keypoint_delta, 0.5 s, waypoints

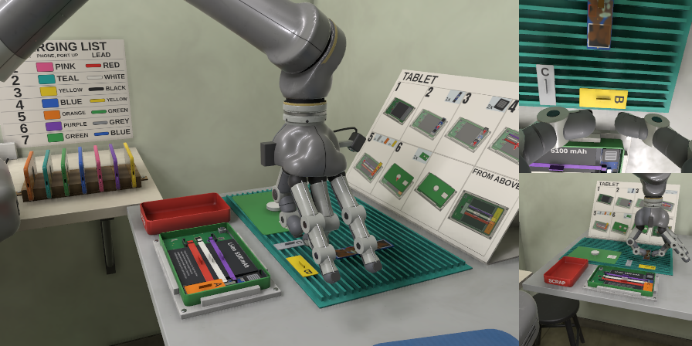R 65 294 591, 1 100 -3, 39 -3 -92, 17, tips 0 -21 158, 30 125 157, 0 19 160, -30 124 157. Camera 1152, 0 31 95, 100 0 0

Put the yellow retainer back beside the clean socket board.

R498540500500501504503500495t500500500i500500500m500500501r500501499
